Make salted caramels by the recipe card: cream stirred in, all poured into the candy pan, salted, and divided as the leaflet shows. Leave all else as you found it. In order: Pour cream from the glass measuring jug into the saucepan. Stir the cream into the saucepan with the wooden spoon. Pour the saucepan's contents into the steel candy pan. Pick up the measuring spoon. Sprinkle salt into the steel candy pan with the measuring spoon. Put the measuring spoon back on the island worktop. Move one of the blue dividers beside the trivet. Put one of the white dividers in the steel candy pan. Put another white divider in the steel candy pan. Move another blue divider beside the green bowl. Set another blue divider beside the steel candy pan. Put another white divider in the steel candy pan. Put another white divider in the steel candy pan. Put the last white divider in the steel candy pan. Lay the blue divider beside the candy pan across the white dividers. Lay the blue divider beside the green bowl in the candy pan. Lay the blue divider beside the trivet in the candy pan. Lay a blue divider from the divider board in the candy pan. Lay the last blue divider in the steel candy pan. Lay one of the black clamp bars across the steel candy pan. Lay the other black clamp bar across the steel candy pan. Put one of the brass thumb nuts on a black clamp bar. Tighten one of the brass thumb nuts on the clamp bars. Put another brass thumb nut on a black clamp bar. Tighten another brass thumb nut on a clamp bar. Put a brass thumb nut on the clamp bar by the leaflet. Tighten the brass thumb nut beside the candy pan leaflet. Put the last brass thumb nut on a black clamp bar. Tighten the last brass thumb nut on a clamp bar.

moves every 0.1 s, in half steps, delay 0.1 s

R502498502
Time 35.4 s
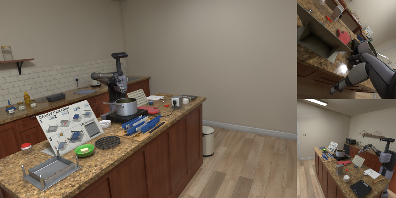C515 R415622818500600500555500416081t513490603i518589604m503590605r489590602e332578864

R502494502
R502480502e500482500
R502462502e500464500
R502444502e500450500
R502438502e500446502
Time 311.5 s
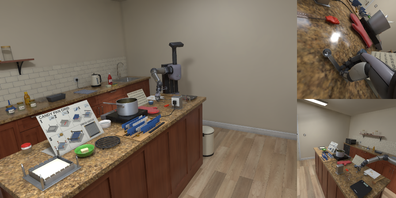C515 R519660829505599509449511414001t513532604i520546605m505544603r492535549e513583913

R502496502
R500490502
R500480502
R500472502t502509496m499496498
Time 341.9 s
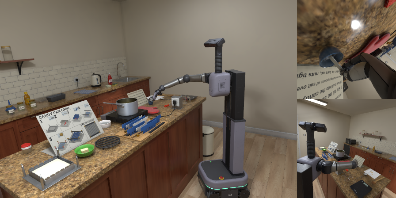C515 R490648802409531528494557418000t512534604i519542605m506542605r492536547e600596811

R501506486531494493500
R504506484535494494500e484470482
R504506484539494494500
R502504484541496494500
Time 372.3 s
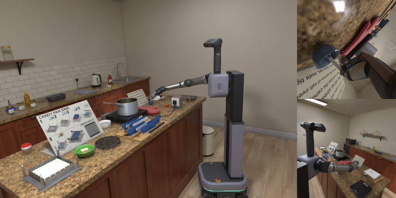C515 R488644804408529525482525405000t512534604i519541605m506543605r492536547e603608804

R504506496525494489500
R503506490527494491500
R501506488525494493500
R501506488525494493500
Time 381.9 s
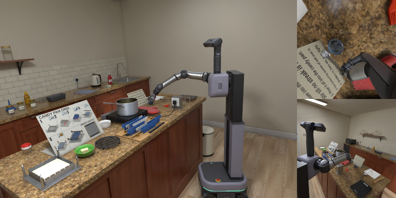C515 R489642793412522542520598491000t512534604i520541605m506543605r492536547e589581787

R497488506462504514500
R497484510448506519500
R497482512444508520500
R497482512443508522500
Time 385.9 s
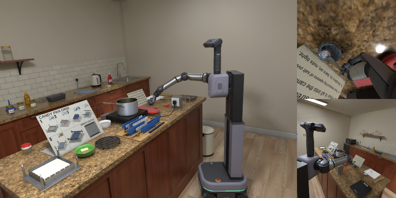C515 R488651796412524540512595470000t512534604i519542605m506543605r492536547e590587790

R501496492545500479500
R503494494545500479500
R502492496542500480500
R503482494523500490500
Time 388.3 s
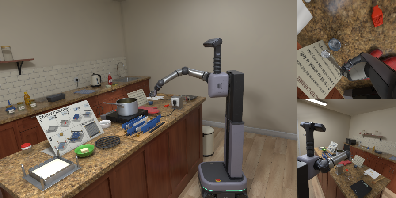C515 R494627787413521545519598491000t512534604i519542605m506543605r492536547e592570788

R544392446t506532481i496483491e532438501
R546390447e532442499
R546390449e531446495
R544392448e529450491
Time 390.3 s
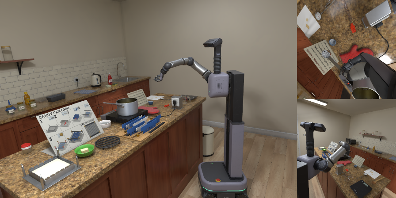C515 R511585767413522545519598491000t512534604i519542605m506543605r492536547e605548786

B506509501
B509513501
B512516502
B514520502
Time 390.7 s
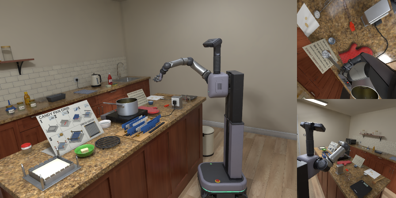C515 R509584763413522545519598491000t512534604i519542605m506543605r492536547e602548782

B516523502
B518527503
B521530504
B523533504
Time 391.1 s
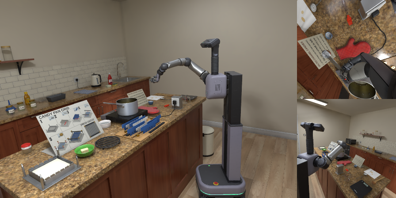C515 R500584753413522544519598491000t512534604i519542605m506543605r492536547e594548773

B525536504
B527540504
B529543505
B530545505
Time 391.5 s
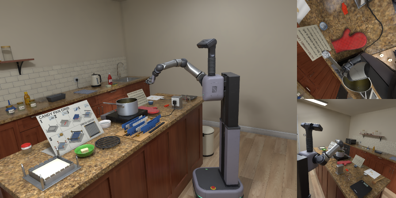C515 R488584736412522543520598491000t512534604i519542605m506543605r492536547e581548757

B532547505
B534550505
B536552506
B537554506
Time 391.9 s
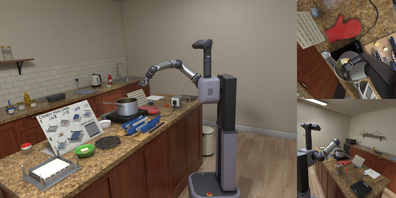C515 R472584714412522542520598491000t512534604i519542605m506543605r492536547e565548737

B538556506
B539557506
B540558507
B540560507
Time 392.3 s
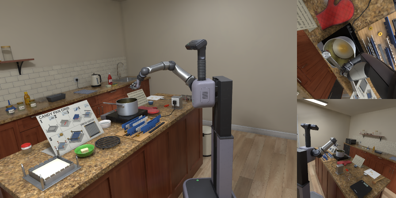C515 R453584688411522540520598492000t512534604i519542605m506543605r492536547e546548712

B541561507
B542562507
B543562507
B543562506
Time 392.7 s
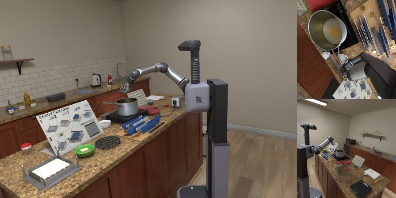C515 R434584658410522538520598492000t512534604i519542605m506543605r492536547e526548685

B542562506
B542563507
B542562507
R502498496 B542561507
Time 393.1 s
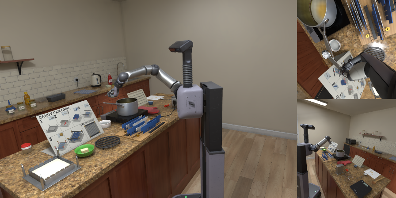C515 R414585628409522537520598492000t512534604i519542605m506543605r492536547e506548656

B541560507
Rt505532481 B540560506
B539558506
B539557506
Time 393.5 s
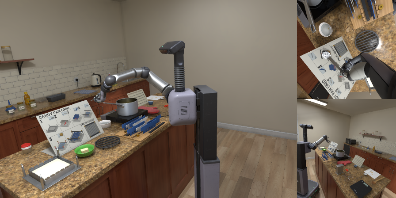C515 R396585598409522535521598493000t512534604i519542605m506543605r492536547e487548628

B538555506
B536553506
B535551506
B533549506
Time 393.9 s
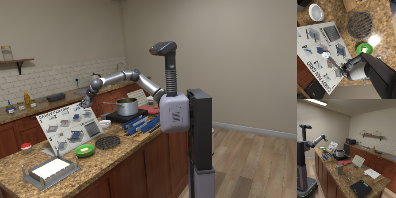C515 R379585570408522533521598493000t511534604i519542605m506543605r492536547e470548602

B532547505
B530544505
B528541504
B526538504
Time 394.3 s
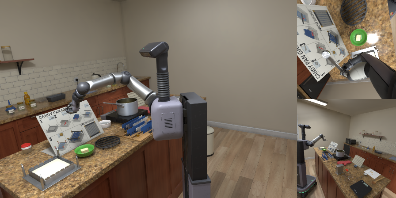C515 R366585547408522532521598494000t511534604i519542605m506543605r492536547e456548580

B524535504
B522532504
B520529503
B517525503
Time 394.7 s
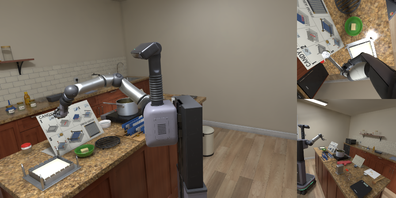C515 R356585528407522530521598494000t511534604i519542605m506543605r492536547e446548563

B515522502
B513518502
B510515502
B507511501
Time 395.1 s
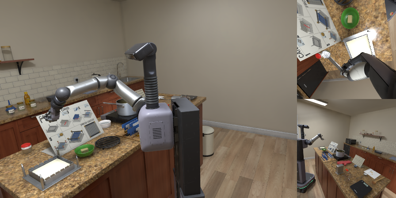C515 R350585517407522530521598494000t511534604i519542605m506543605r492536547e439548552

B505508501
hold
hold
hold
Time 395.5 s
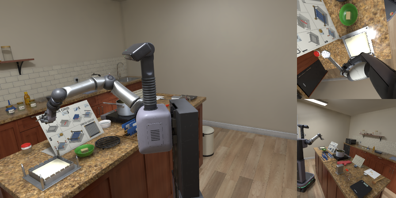C515 R348585512407522529521598494000t511534604i519542605m506543605r492536547e437548548

Ri496484492m498484490
hold
hold
Rt506531482i495483491
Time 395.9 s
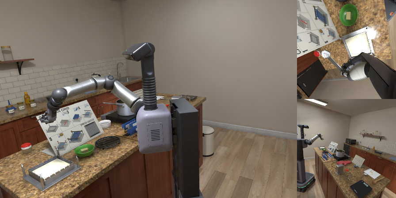C515 R348585513407522529521598494000t512534604i520542605m505543605r492536547e437548548

hold
hold
R495538487498506502500
R488576477496510504500
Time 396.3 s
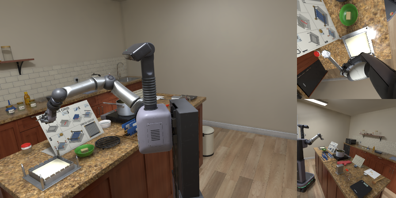C515 R348585513407522529521598494000t512534604i519542605m505543605r492536547e437548548

R481606468495514506500
R480610466495514506500e458540461
R482610466493514505500e456546459
R483610468493514505500e458550457
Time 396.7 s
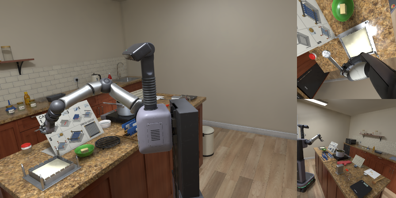C515 R345601509409520536518598490000t512534604i519542605m505543605r492536547e432553542

R483606470493514505500e463552454
R485596472494514503500e467552454
R490568479
R495536487498504502500
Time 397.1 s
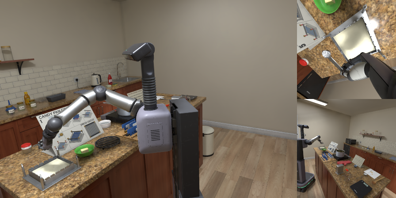C515 R342620504412519543514598485000t512534604i519542605m505543605r492536547e425562534

R501512494
hold
hold
hold
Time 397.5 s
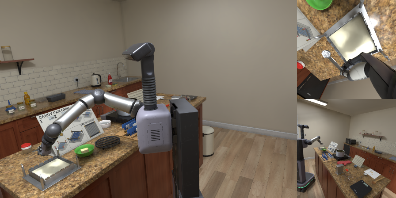C515 R341625502413519545513598483000t512534604i519542605m505543605r492536547e423565532

hold
R502526500
R502550502498502500500
R500552504484502498500
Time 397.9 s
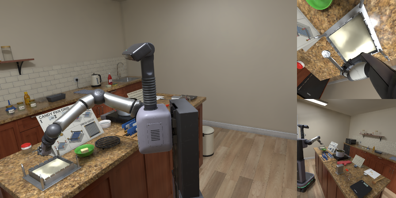C515 R341626502413519545513598483000t512534604i519542605m505543605r492536547e423565532

R499532506468500497500
R501508508456500497500e507510565
R503492510450500497500
R503484510448500496500
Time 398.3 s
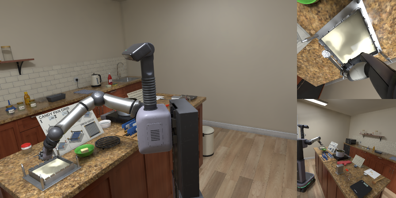C515 R340634503413527542514594468000t512534604i519542605m505543605r492536547e422568537

R501480508446500496500
R499480506446500496500
R496482502450500497500
R487486489458498496500
